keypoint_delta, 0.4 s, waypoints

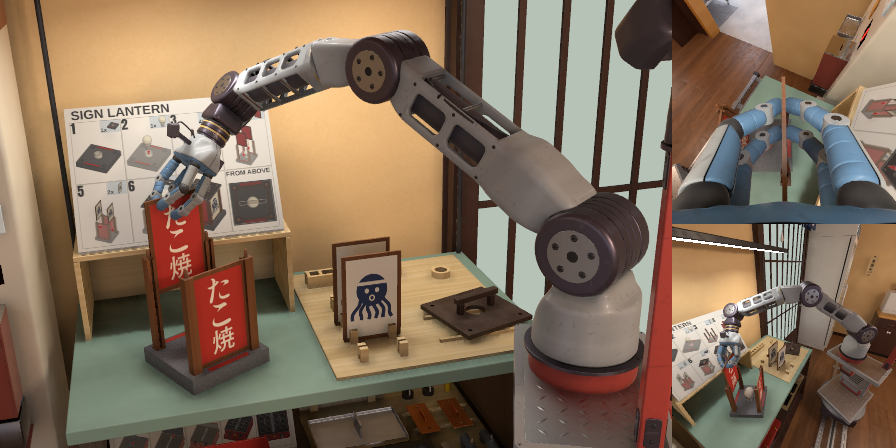R -332 510 1457, -52 71 -48, -68 0 74, 0, tips 18 -7 147, 18 7 147, -18 7 146, -18 -7 145. Base. Camera 1621, -1 36 93, 100 3 0

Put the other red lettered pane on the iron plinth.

R500578499504502499498502506t500516492i500476487m500479489r500521489 B500500500
